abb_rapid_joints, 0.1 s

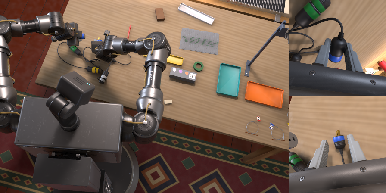R joints 85 10 -116 94 -36 -48 -27, 624 -2 61, 70 25 -67, 20 -97 -15, 39. L joints 91 21 -106 94 -58 -22 76, 623 109 95, 43 -15 -89, 90 14 41, 29. Torso joints 712. Base. Camera -220 -224 1571, 34 -2 -94, 7 -100 5
T_ROB_R: MoveAbsJ [85.0,9.6,-115.6,94.5,-36.0,-48.2,-27.3], vmax, fine, tool0;
T_ROB_R: g_MoveTo 39.5;
T_ROB_L: MoveAbsJ [90.9,20.8,-106.0,94.2,-57.6,-21.7,76.0], vmax, fine, tool0;
T_ROB_L: g_MoveTo 28.9;
Set_torso [712.5];
Set_base [0.0,0.0,0.0];

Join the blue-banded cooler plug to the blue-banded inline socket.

T_ROB_R: MoveAbsJ [84.8,9.6,-115.9,94.2,-35.3,-48.3,-27.7], vmax, fine, tool0;
T_ROB_L: g_MoveTo 0.1;
